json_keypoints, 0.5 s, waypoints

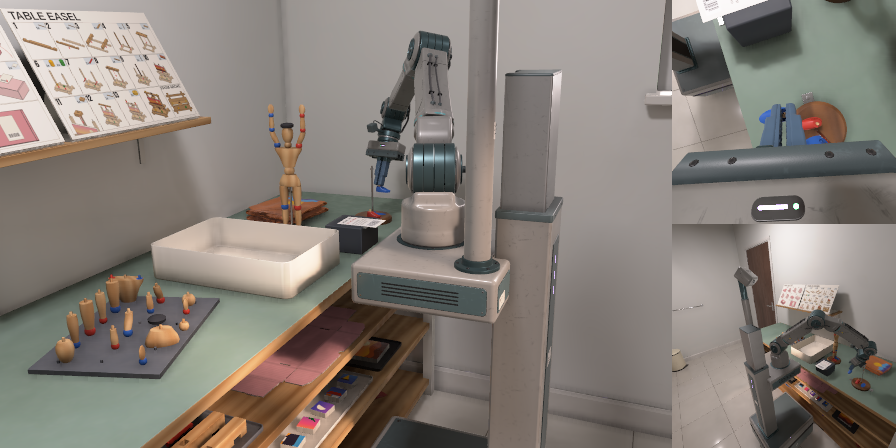R 365 -433 145, 8 39 -92, 98 -20 0, 5. Base. Camera -361 1367 564, 42 -86 -27, -90 -43 -3
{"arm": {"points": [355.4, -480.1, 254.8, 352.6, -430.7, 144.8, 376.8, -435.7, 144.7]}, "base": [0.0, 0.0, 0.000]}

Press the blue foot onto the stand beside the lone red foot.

{"arm": {"points": [352.8, -564.9, 228.5, 351.7, -515.9, 118.6, 371.4, -519.7, 118.5]}}
